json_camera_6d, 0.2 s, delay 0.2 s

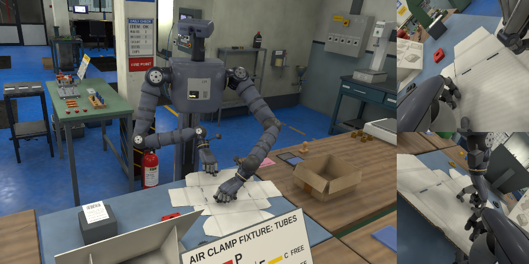R 62 216 1507, -1 96 29, 41 26 -87, 26, tips 17 18 107, 16 74 108, 6 44 74, -10 40 66, -21 39 59. L 123 324 1383, -7 92 39, 91 -10 40, 23, tips 16 -21 106, 17 -73 107, 6 -44 74, -10 -40 66, -22 -39 59. Base. Camera 851, 6 -91 -41
{"right": {"position": [0.062, 0.216, 1.507], "rotation": [0.912, -0.113, 0.394, 0.410, 0.264, -0.873], "gripper": 0.026, "thumb": [0.017, 0.018, 0.107], "index": [0.016, 0.074, 0.108], "middle": [0.006, 0.044, 0.074], "ring": [-0.010, 0.040, 0.066], "little": [-0.021, 0.039, 0.059]}, "left": {"position": [0.123, 0.324, 1.383], "rotation": [-0.408, -0.384, 0.828, 0.910, -0.102, 0.402], "gripper": 0.023, "thumb": [0.016, -0.021, 0.106], "index": [0.017, -0.073, 0.107], "middle": [0.006, -0.044, 0.074], "ring": [-0.010, -0.040, 0.066], "little": [-0.022, -0.039, 0.059]}, "base": [0.000, 0.000, 0.000]}

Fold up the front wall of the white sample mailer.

{"right": {"position": [0.068, 0.213, 1.480], "rotation": [0.913, -0.112, 0.392, 0.408, 0.266, -0.873], "gripper": 0.022, "thumb": [0.017, 0.022, 0.105], "index": [0.016, 0.074, 0.108], "middle": [0.006, 0.044, 0.074], "ring": [-0.010, 0.040, 0.066], "little": [-0.021, 0.039, 0.060]}, "left": {"position": [0.122, 0.342, 1.398], "rotation": [-0.407, -0.399, 0.822, 0.911, -0.118, 0.394], "gripper": 0.029, "thumb": [0.022, -0.019, 0.109], "index": [0.015, -0.083, 0.113], "middle": [0.006, -0.044, 0.075], "ring": [-0.010, -0.040, 0.066], "little": [-0.021, -0.039, 0.059]}, "base": [0.000, 0.000, 0.000]}
